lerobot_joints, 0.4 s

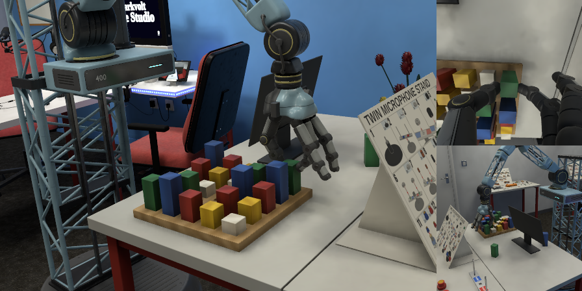R joints 7 48 13 97 -17 37 12, 762 31 896, 1 -1 -100, 100 7 1, 29, tips 0 -28 175, 30 94 176, 0 25 177, -30 103 173. Torso joints 569. Camera 1394 -862 1302, -66 68 -31, 73 67 -7
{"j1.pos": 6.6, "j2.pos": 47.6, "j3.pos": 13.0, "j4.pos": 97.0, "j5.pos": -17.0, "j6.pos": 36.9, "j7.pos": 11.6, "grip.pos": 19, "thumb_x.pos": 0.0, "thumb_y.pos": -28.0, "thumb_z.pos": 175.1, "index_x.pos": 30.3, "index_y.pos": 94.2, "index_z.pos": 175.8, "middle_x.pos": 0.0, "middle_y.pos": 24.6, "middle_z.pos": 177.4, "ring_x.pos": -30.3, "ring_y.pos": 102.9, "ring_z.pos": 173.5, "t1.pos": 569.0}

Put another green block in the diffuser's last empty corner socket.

{"j1.pos": 6.6, "j2.pos": 47.6, "j3.pos": 13.0, "j4.pos": 97.1, "j5.pos": -17.0, "j6.pos": 36.9, "j7.pos": 11.6, "grip.pos": 19, "thumb_x.pos": 0.0, "thumb_y.pos": -29.0, "thumb_z.pos": 175.1, "index_x.pos": 30.3, "index_y.pos": 94.3, "index_z.pos": 175.7, "middle_x.pos": 0.0, "middle_y.pos": 25.4, "middle_z.pos": 178.0, "ring_x.pos": -30.3, "ring_y.pos": 103.1, "ring_z.pos": 172.9, "t1.pos": 569.0}
